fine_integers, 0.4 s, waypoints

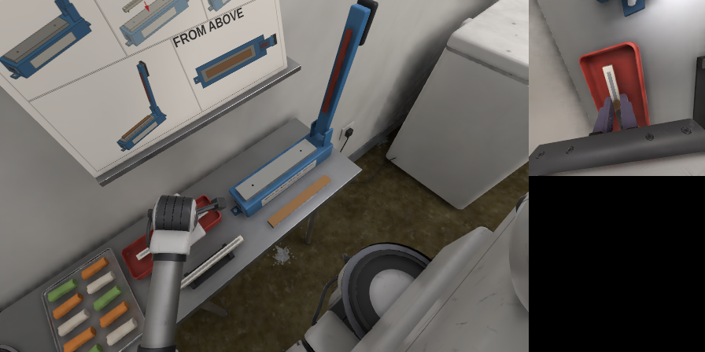R 641 155 27, 39 0 -92, -92 1 -39, 13. Base. Camera 293 134 646, 45 -30 -84, -63 -78 -6
64146,15544,2750,-19858,20137,-4085,1284,0,0,0

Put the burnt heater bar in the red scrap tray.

64162,15498,2581,-19903,20182,-4110,2784,2,0,0
